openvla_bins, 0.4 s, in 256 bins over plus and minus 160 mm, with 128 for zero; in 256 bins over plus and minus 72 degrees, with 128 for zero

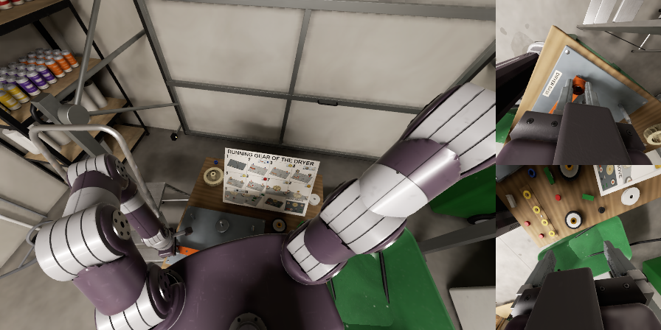R 310 214 650, 0 58 81, 41 -74 53, 94. L -302 350 786, 0 58 82, -20 -80 57, 23. Base. Camera 911, 0 -58 -82

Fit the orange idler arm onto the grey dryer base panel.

128 128 128 128 128 128 255 131 129 132 129 127 126 0 128 128 128
